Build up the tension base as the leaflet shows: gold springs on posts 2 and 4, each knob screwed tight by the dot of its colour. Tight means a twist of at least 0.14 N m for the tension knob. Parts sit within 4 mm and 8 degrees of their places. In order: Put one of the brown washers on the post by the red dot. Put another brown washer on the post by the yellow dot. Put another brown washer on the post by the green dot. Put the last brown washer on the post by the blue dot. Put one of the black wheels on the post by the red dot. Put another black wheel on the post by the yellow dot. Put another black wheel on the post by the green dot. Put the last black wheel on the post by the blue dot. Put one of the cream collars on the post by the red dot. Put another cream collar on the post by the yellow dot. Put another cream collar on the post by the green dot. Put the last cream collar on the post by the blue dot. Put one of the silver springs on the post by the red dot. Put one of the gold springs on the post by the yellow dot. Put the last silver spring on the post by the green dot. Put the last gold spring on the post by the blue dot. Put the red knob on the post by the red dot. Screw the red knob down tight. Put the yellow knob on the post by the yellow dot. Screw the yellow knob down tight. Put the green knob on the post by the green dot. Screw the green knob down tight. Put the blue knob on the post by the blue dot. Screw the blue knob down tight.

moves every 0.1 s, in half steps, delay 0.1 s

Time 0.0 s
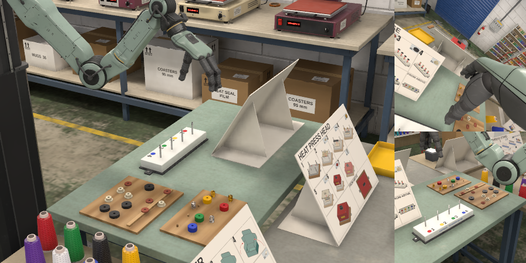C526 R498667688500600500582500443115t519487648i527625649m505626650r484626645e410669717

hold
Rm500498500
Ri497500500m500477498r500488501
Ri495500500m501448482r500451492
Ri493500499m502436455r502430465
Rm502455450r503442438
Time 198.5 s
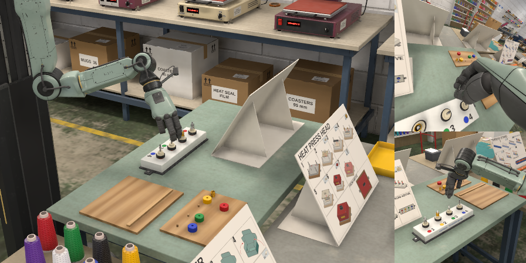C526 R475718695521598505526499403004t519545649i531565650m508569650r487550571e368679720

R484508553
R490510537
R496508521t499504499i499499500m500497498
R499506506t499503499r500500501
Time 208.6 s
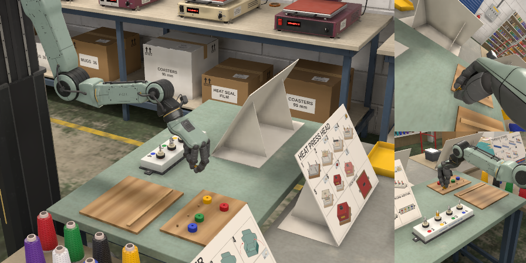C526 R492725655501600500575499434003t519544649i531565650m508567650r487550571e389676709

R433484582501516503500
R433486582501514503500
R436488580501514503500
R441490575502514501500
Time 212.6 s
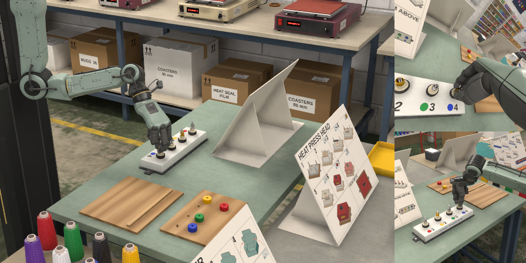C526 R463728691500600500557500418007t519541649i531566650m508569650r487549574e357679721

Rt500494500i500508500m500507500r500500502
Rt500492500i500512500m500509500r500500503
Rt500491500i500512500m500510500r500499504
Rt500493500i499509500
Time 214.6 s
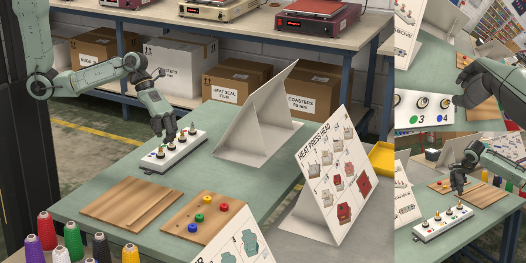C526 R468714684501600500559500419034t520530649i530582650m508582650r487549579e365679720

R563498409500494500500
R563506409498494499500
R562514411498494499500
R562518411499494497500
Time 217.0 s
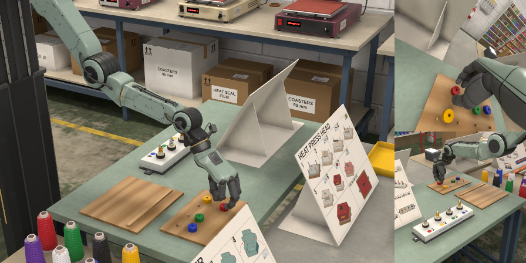C526 R514737619500600500571500429034t520530649i530582650m508582650r487549579e421655683

R500514500
R500508500
hold
hold
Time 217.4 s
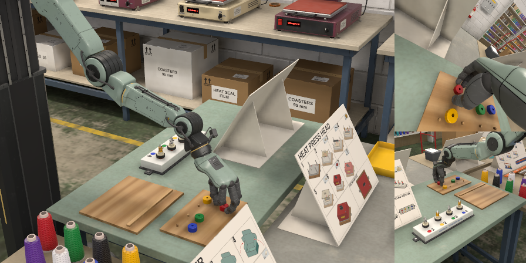C526 R514741619500600500571500429034t520530649i530582650m508582650r487549579e423653682

Rt500504500i500497500m500497500
Rt500507500i500494500m500494500
Ri500494500
Rt500507499i500493499m500494499
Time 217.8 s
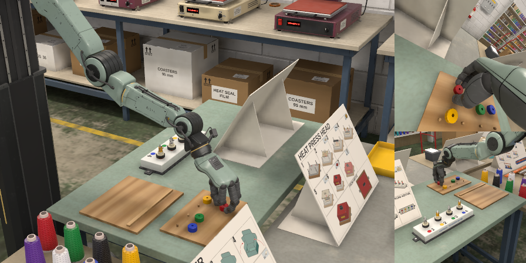C526 R514741619500600500571500429026t520533649i530578650m508578650r487549579e423653682

Rt500507499i500493499m500494499
Rt500502499i500499499m500499499
Rt500506498i500499499m500499499
Rt501510497i500497499m499497499r500500497
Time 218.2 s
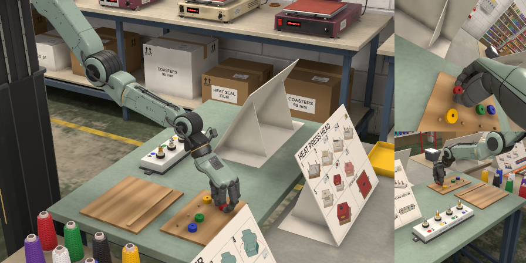C526 R514741619500600500571500429021t520534649i531575650m508575650r487549579e423653682

Rt501512497i499495499m499495499
Rm500495498r500500496
R500498500r500500497
R500490500r500500497
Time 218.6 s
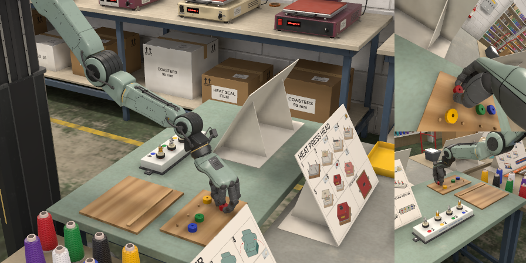C526 R514741619500600500571500429019t520537648i531575650m508575650r487549575e423653682

R499478502i499494498r500500497
R496466512500496500500
R495456527500490500500r500501497
R490456549500484500500
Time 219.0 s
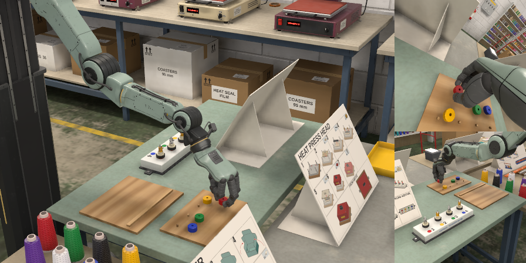C526 R514735621500600500572500431019t520536649i530575650m508575649r487549572e420656684

R487462565500478500500r500501497
R483468581502472501500
R483470595502466501500r500501498
R480476604501464503500
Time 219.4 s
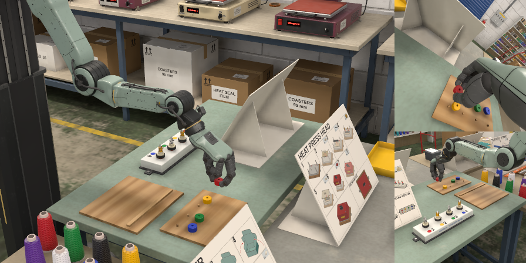C526 R511726636501600500584499445019t520536649i530575650m508575649r487550569e410665692

R479480606502464501500
R478482608502462501500
R478484608502462501500
R478486608502462501500
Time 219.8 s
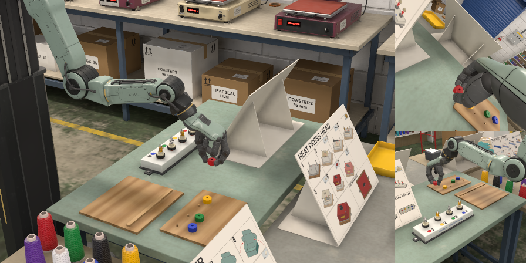C526 R506722659500600499596499470019t520536649i530575650m508575649r487551568e400672702

R478488608504462502500
R480490609504462502500
R480492609502462501500
R478494608502462501500
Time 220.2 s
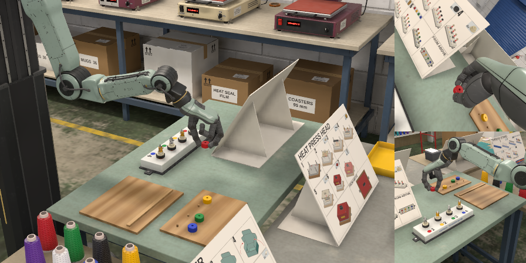C526 R501719683500600499600500498019t520536649i530575650m508575649r487551568e392675709

R478494608504462502500
R480496609504464502500
R480496609502464501500
R478500608502462501500
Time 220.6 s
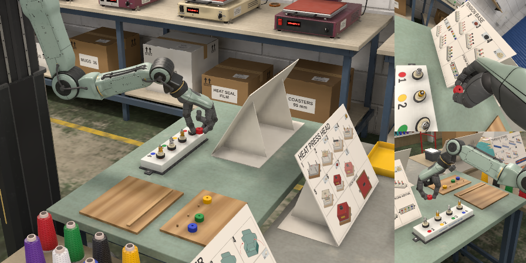C526 R496717707500600499597500526019t520536649i530575650m508575649r487551568e387677714

R479502602502464501500
R483502590502470501500
R486504576502474501500
R488508557502480501500
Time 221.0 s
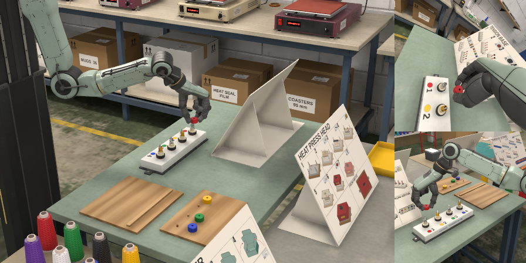C526 R492717728500600499587501549019t520536649i530575650m508575649r487551568e384678718

R492512541504486502500
R496510525503492499500
R498506508503496499500
hold
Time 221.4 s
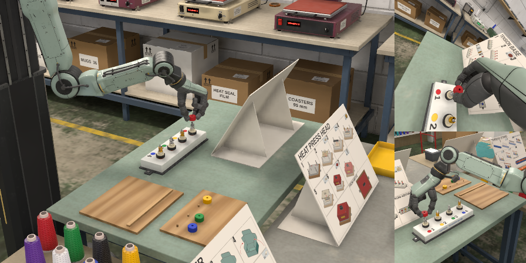C526 R490720736500600499582500557019t520536649i530575650m508575649r487551568e384678719

R501500498
hold
hold
hold
hold
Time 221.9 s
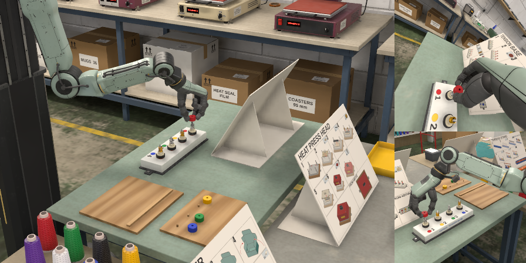C526 R490720736500600500582500558019t520536649i530575650m508575649r487551568e384678719

hold
R498504499
R498510499
R498514499
R500512500
R500506500
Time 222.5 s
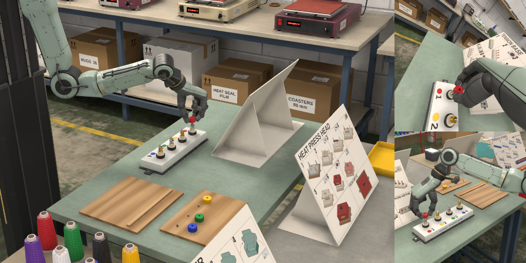C526 R490722735500600500582500558019t520536649i530575650m508575649r487551568e384678719

R500504500
hold
hold
R500500500500526500500t500511497i499493498m499494498r500501499
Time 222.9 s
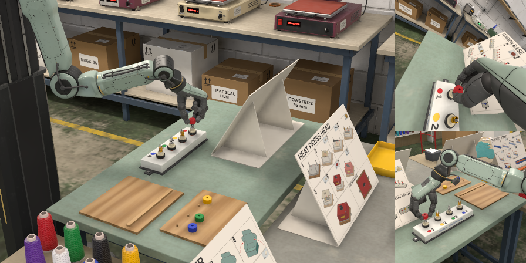C526 R490723736500600500582500558019t520537648i531575650m508576649r487551568e384678719

R499500502500552500500t500512497
R497500501498560499500
R499500502498558499500m500494498
R499500502500556500500
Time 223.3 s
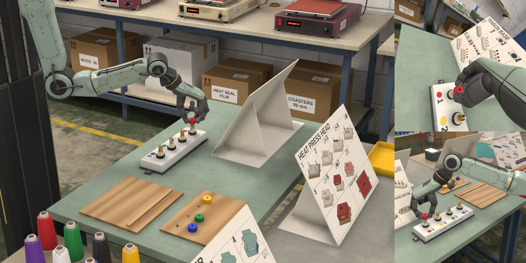C526 R490723736500600500597500524019t519537648i531575650m508576650r487552567e378679720

R500500500500556500500
R500500500500558500500
R499500502500558500500
R499500502498558499500
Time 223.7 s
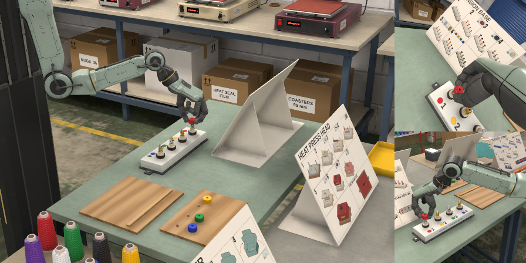C526 R490723736500600501598500481019t519537648i531574650m508575650r487552567e376679722

R499500502499562502500
R499500502499564502500
R499500502499568502500
R499500502500572500500
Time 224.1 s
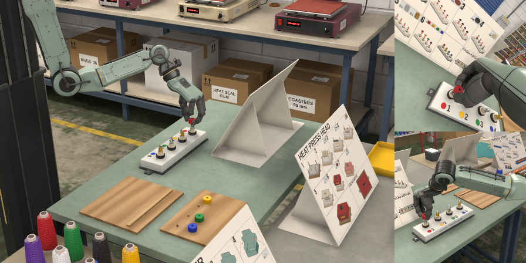C526 R490723736500600500578500437019t519537648i531575650m508576650r487552567e381678725

R502500501500576500500
R502500501501582503500
R502500501501584503500
R502500501501584503500
